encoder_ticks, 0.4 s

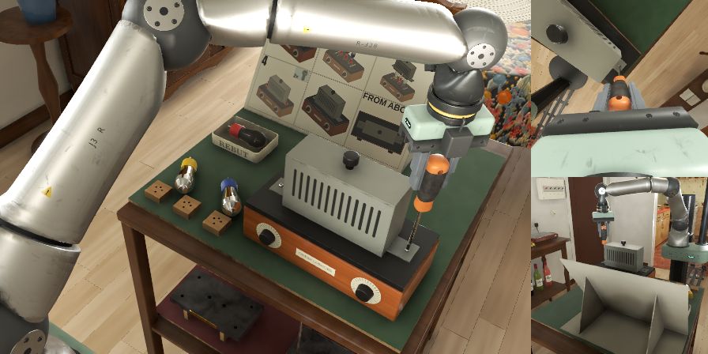R joints -5 51 -66 74 46 83 80, 560 -301 262, 0 0 -100, 67 -74 0, 31. Torso joints 524. Camera -85 -407 794, 64 38 -67, 54 -84 3
1995,2625,1293,2891,2569,2991,2953,31,524

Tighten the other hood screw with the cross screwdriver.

1975,2677,1206,2886,2645,3038,3443,22,524
